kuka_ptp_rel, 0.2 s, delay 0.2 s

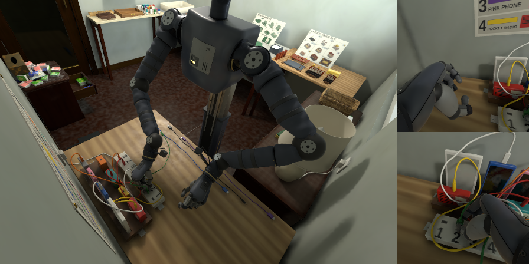R joints 39 6 -84 70 -7 -44 111, 523 130 49, 11 50 -86, 99 -9 8, 0, tips 16 36 124, 16 54 126, 7 45 63, -10 43 56, -22 42 51. L joints 37 67 -94 113 -40 -58 156, 478 294 144, 57 -33 -75, -77 -53 -36, 18, tips 17 -24 107, 17 -70 108, 6 -44 74, -10 -40 66, -21 -39 60. Torso joints 886. Base. Camera 708 497 856, -56 -42 -72, -69 71 12

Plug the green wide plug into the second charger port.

R: PTP_REL {A1 0.08, A2 0.03, A3 0.07, A4 0.30, A5 0.12, A6 -0.26, A7 -0.14}
R: GRIP(21.6)
R: SET_thumb({thumb_x -1.3, thumb_y -24.1, thumb_z 4.8})
R: SET_index({index_x -2.1, index_y 27.9, index_z 4.1})
R: SET_middle({middle_x 0.0, middle_y -1.0, middle_z 5.0})
R: SET_ring({ring_x 0.0, ring_y -2.1, ring_z 2.7})
R: SET_little({little_x -0.1, little_y -2.0, little_z 2.5})
L: PTP_REL {A1 -0.05, A2 0.05, A3 -0.02, A4 0.14, A5 -0.08, A6 -0.13, A7 -0.01}
L: GRIP(17.9)
